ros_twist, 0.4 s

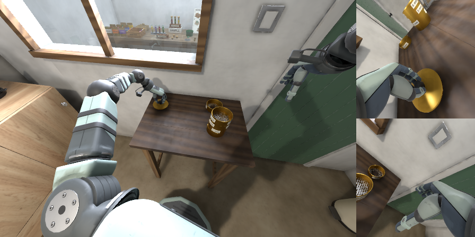R 551 -155 329, 0 0 -100, 100 0 0, 81, tips 13 -10 103, 18 89 104, 3 90 105, -11 90 102. L 599 365 47, 0 0 -100, -47 88 0, 16, tips 13 -25 104, 18 -53 105, 3 -54 105, -10 -48 102. Camera 126 33 557, 59 26 -77, 40 -92 0

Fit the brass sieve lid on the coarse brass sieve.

right_twist: {linear: {x: 0.000, y: -0.001, z: 0.000}, angular: {x: 0.00, y: 0.00, z: 0.00}}
right_gripper: {position: 0.081}
right_thumb: {thumb_x: 0.000, thumb_y: 0.000, thumb_z: 0.000}
right_index: {index_x: 0.000, index_y: 0.000, index_z: 0.000}
right_middle: {middle_x: 0.000, middle_y: 0.000, middle_z: 0.000}
right_ring: {ring_x: 0.000, ring_y: 0.000, ring_z: 0.000}
left_twist: {linear: {x: -0.022, y: -0.188, z: 0.112}, angular: {x: 0.00, y: 0.00, z: -0.39}}
left_gripper: {position: 0.000}
left_thumb: {thumb_x: -0.001, thumb_y: -0.006, thumb_z: -0.002}
left_index: {index_x: 0.001, index_y: 0.007, index_z: -0.001}
left_middle: {middle_x: 0.001, middle_y: 0.003, middle_z: -0.002}
left_ring: {ring_x: 0.000, ring_y: 0.000, ring_z: 0.000}
